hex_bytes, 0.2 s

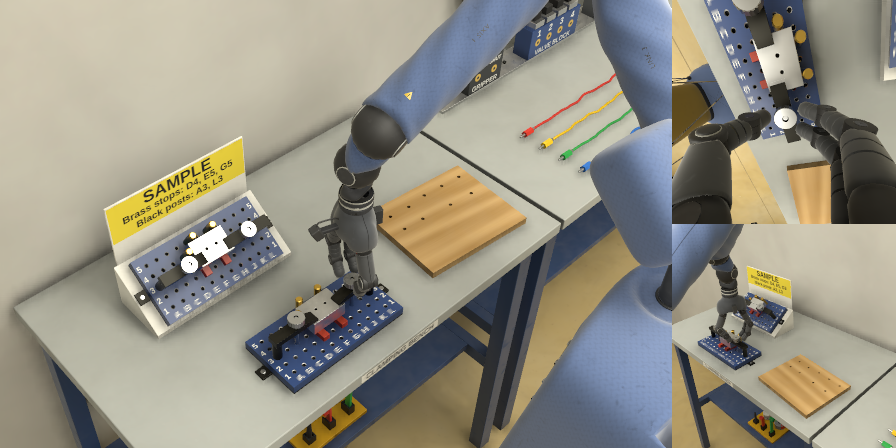R 40 1195 1097, 0 100 -1, -39 1 92, 34, tips 0 -29 177, 15 28 178, -15 28 178. Base. Camera 2155, 1 70 72, 100 -1 0

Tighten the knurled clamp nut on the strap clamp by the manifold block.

8037FB8177EE7EF572D4A80083A7FF8007C28018007C0801800800800
